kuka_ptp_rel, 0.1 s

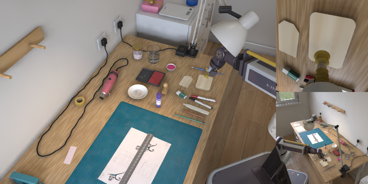R joints 80 80 10 16 12 -65 -153, 183 -533 52, 22 -22 -95, -90 32 -29, 40. Torso joints 566. Camera 854 337 1061, -20 -65 -73, -94 33 -3

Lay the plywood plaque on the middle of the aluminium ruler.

PTP_REL {A1 -0.55, A2 -0.81, A3 3.1, A4 3.0, A5 -1.62, A6 -0.57, A7 0.99}
